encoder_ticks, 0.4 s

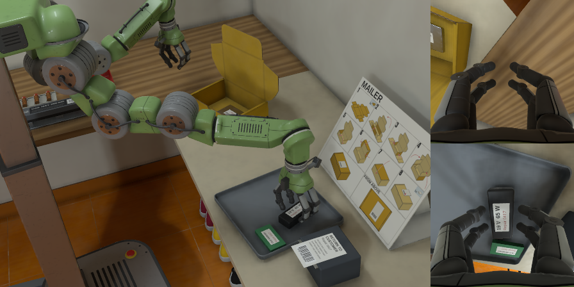R joints 36 32 47 8 33 -105 72, 537 -526 36, -1 0 -100, 26 -97 0, 55, tips 19 -36 147, 18 36 147, -18 35 147, -18 -35 147. L joints 9 -14 81 51 60 -148 -5, 512 267 152, 9 2 -100, -55 84 -3, 24, tips 19 20 147, 18 -20 146, -18 -19 146, -18 20 146. Torso joints 701. Base. Camera -62 -1528 1134, 29 75 -59, 90 -42 -10
2453,2407,2581,2136,2420,857,2871,55,19,-36,147,18,36,147,-18,35,147,-18,-35,147,2151,1883,2973,2632,2733,359,1986,24,19,20,147,18,-20,146,-18,-19,146,-18,20,146,701,0,0,2048

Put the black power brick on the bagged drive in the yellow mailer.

2453,2402,2573,2143,2413,872,2863,52,19,-33,147,18,32,147,-18,32,147,-18,-32,147,2151,1883,2974,2632,2733,358,1986,24,18,21,146,18,-21,146,-18,-20,147,-18,20,147,701,0,0,2048
